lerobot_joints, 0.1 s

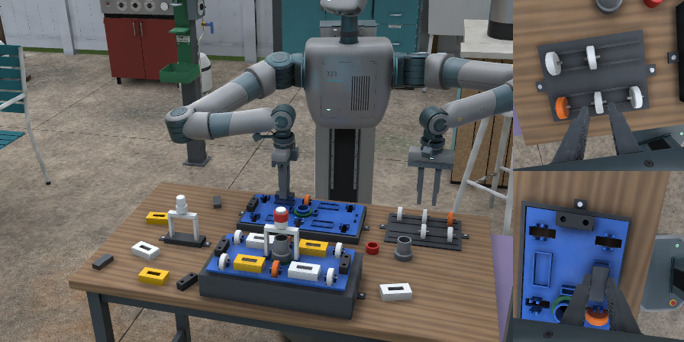R joints 72 48 -75 135 -98 99 6, 432 -205 67, 0 0 -100, -98 18 1, 25. L joints 102 49 -109 124 90 -77 64, 498 234 85, 0 0 -100, -18 -98 0, 32. Torso joints 652. Base. Camera 2179 -74 994, -89 -11 -44, -11 99 -4
{"right_j1.pos": 71.9, "right_j2.pos": 47.5, "right_j3.pos": -75.3, "right_j4.pos": 135.0, "right_j5.pos": -97.8, "right_j6.pos": 99.3, "right_j7.pos": 5.7, "right_grip.pos": 20, "left_j1.pos": 101.6, "left_j2.pos": 48.8, "left_j3.pos": -108.8, "left_j4.pos": 124.2, "left_j5.pos": 90.4, "left_j6.pos": -77.2, "left_j7.pos": 63.7, "left_grip.pos": 25, "t1.pos": 651.8, "forward.pos": 0.0, "left.pos": 0.0, "turn_left.pos": 0.0}

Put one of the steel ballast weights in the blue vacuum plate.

{"right_j1.pos": 71.7, "right_j2.pos": 47.5, "right_j3.pos": -75.4, "right_j4.pos": 135.1, "right_j5.pos": -98.0, "right_j6.pos": 99.2, "right_j7.pos": 5.7, "right_grip.pos": 12, "left_j1.pos": 101.3, "left_j2.pos": 48.7, "left_j3.pos": -108.9, "left_j4.pos": 124.2, "left_j5.pos": 90.1, "left_j6.pos": -77.0, "left_j7.pos": 63.9, "left_grip.pos": 25, "t1.pos": 651.8, "forward.pos": 0.0, "left.pos": 0.0, "turn_left.pos": 0.0}
